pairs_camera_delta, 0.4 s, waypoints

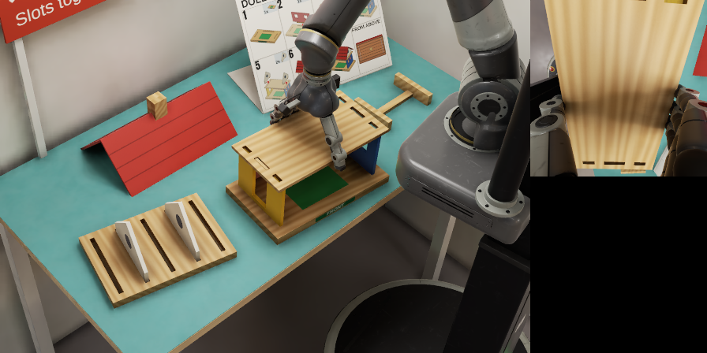R 104 -88 1883, -3 69 72, -61 -58 53, 152, tips 0 -98 172, 30 95 175, 0 95 175, -30 95 175. Camera 1443, 3 -70 -72

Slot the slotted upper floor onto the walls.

position x=+0 y=+4 z=+4 rotation rx=+0.0 ry=-0.2 rz=+0.0 thumb thumb_x=+0 thumb_y=+7 thumb_z=+3 index index_x=+0 index_y=-5 index_z=+2 middle middle_x=+0 middle_y=-3 middle_z=+2 ring ring_x=+0 ring_y=-4 ring_z=+2
